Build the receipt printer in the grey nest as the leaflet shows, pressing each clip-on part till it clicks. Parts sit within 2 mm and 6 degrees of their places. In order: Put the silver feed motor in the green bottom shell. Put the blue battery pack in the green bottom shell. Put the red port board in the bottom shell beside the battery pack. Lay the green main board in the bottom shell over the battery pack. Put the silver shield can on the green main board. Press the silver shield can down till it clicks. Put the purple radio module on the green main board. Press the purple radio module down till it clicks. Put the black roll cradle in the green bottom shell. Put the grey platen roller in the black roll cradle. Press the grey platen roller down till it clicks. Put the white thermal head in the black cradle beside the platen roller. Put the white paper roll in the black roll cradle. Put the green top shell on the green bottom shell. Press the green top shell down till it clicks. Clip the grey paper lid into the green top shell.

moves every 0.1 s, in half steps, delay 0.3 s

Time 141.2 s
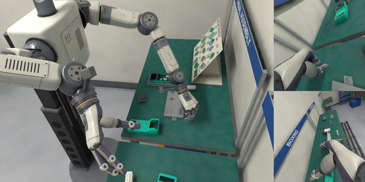C542 R484613325581556485468523408096t515488623i521606624m504606625r487607622l472604602e381548343 L547724441518598487463519591000t515461624i517444625m506456566r490460559l479461554e501627520

L459474602491470494500m500499498r499499499l500499499
L459480603494470499500
L458486605497468503500
L460490606497468505500r500498499e448482579
L461492604497468505500
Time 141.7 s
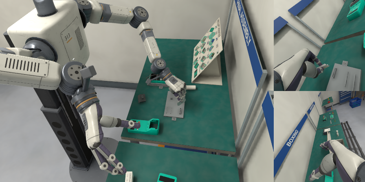C542 R484613326581556485468523408096t515488623i521606624m504606625r487607622l472604602e381548343 L537713468535593486442533574000t515461624i517444625m506455563r490459557l478459551e485634561

L460496606499468506500
L461498604499470506500
L462500604499470506500
L462504606500468508500
L462506604499468512500e454464541
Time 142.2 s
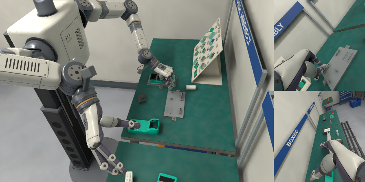C542 R484613326581556485468523408096t515488623i521606624m504606625r487607622l472604602e381548343 L527711496534594494422532553000t515461624i517444625m506455562r490457556l478459551e470629580

L466512599498470518500
L469516592497472524500
L476522579496474528500
L483526560494480525500
L490528537496488520500
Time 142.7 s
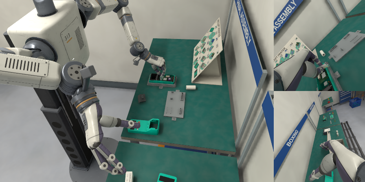C542 R484613326581556485468523408096t515488623i521606624m504606625r487607622l472604602e381548343 L517713524521598500406520528000t515461624i517444625m506455562r490457556l478459551e457620591

L496524518497494512500
L499514504
L500508500
hold
hold
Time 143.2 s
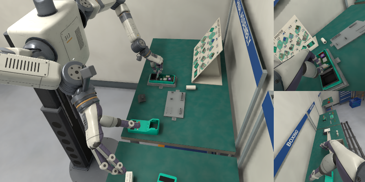C542 R484613326581556485468523408096t515488623i521606624m504606625r487607622l472604602e381548343 L514719533507600498402507517000t515461624i517444625m506455562r490457556l478459551e455618592

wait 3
L500500498502496500500t502492498i500507498
L500502498502490502500
L500504498501490504500
L500508500
L500510500
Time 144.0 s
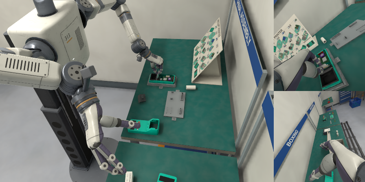C542 R484613326581556485468523408096t515488623i521606624m504606625r487607622l472604602e381548343 L514720533507600499402507516000t515461624i517444625m506455562r490457556l478459551e455619592

L498510500
L500510500
L500512500
L500498500
hold
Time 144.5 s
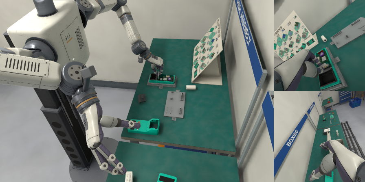C542 R484613326581556485468523408096t515488623i521606624m504606625r487607622l472604602e381548343 L514722532505600500401505512000t516461624i516444625m506455562r490457556l478459551e457620591

hold
hold
hold
hold
L500496500
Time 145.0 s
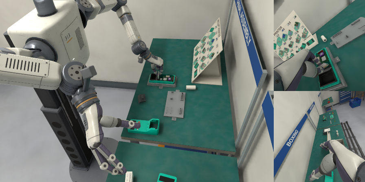C542 R484613326581556485468523408096t515488623i521606624m504606625r487607622l472604602e381548343 L514722532505600500401505512000t516461624i516444625m506455562r490457556l478459551e457620591

L500492500t500493497i501508497
hold
hold
L500498500
hold
L500500500
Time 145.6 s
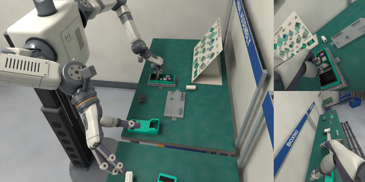C542 R484613326581556485468523408096t515488623i521606624m504606625r487607622l472604602e381548343 L514721532505600500401505512000t516461624i516444625m506455562r490457556l478459551e456620591

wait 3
L498500500500504500500
L497502497498510498500
L496506499498512498500
L498508500
L500508500
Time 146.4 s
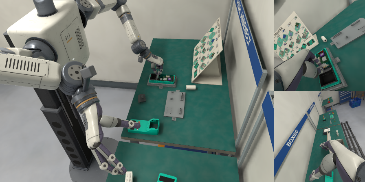C542 R484613326581556485468523408096t515488623i521606624m504606625r487607622l472604602e381548343 L514721532505600500401505513000t516461624i516444625m506455562r490457556l478459551e456619591

L502510498
L502510500
L500510500
L498512502
L500498502
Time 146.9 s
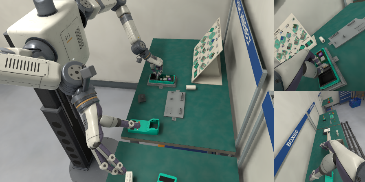C542 R484613326581556485468523408096t515488623i521606624m504606625r487607622l472604602e381548343 L513723532506600499402506519000t516461624i516444625m506455562r490457556l478459551e456621591

hold
hold
hold
Lt500494498
hold
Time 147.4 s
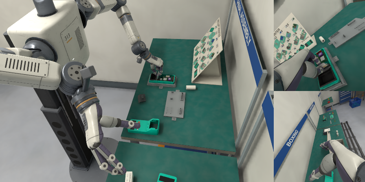C542 R484613326581556485468523408096t515488623i521606624m504606625r487607622l472604602e381548343 L513723532506600499402506518000t515461624i516444625m506455562r490457556l478459551e456620591

hold
L498496500
L498494500
L500494500
hold
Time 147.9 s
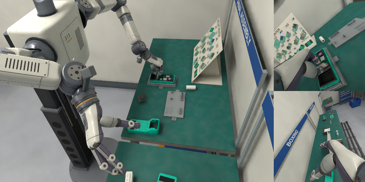C542 R484613326581556485468523408096t515488623i521606624m504606625r487607622l472604602e381548343 L513723532506600499402506518000t515461624i516444625m506455562r490457556l478459551e456620591

hold
hold
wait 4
L500502498499500496500
L500504498499500494500
L500506498
